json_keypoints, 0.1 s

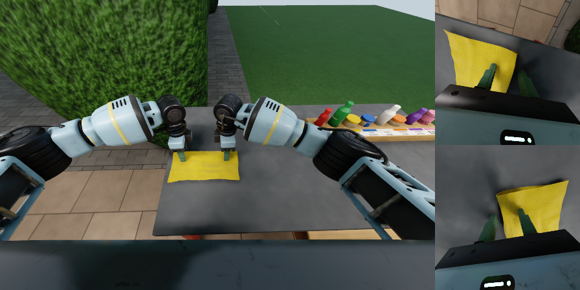R 527 -34 815, -8 -1 -100, -100 -5 8, 44. L 524 136 816, -7 -1 -100, 100 4 -7, 47. Base. Head 0 52. Camera 191 0 1297, 61 0 -79, 0 -100 0
{"right": {"points": [536.3, -33.1, 934.9, 559.3, -32.6, 812.8, 495.3, -35.7, 817.7]}, "left": {"points": [532.1, 136.4, 935.8, 557.5, 137.2, 813.9, 490.6, 134.3, 818.4]}, "base": [0.0, 0.0, 0.000], "head": [-0.001, 0.908]}

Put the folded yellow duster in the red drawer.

{"right": {"points": [536.2, -33.2, 933.1, 559.2, -32.7, 811.0, 495.1, -35.8, 815.8]}, "left": {"points": [532.0, 136.4, 932.8, 557.5, 137.2, 810.9, 490.6, 134.3, 815.3]}, "base": [0.1, 0.0, 0.000]}
